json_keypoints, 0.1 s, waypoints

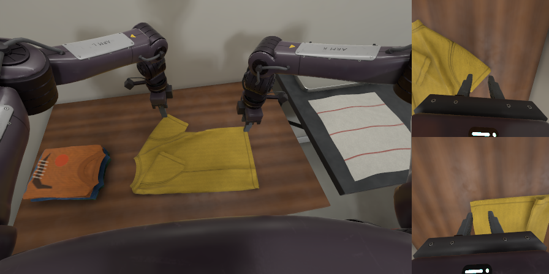R 515 -188 71, 1 0 -100, -100 2 -1, 35. L 606 115 73, 0 0 -100, 100 -2 0, 36. Base. Camera 126 -7 633, 52 -4 -85, -8 -100 0
{"right": {"points": [514.0, -188.3, 191.4, 542.5, -188.4, 71.7, 487.4, -187.4, 71.2]}, "left": {"points": [606.0, 114.7, 193.4, 634.0, 114.7, 73.4, 578.0, 115.6, 73.4]}, "base": [0.0, 0.0, 0.000]}

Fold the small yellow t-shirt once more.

{"right": {"points": [516.6, -188.8, 191.5, 545.7, -189.0, 71.9, 490.6, -188.0, 71.2]}, "left": {"points": [609.9, 113.7, 191.5, 638.8, 113.6, 71.8, 582.8, 114.6, 71.3]}, "base": [-0.5, 0.0, 0.001]}
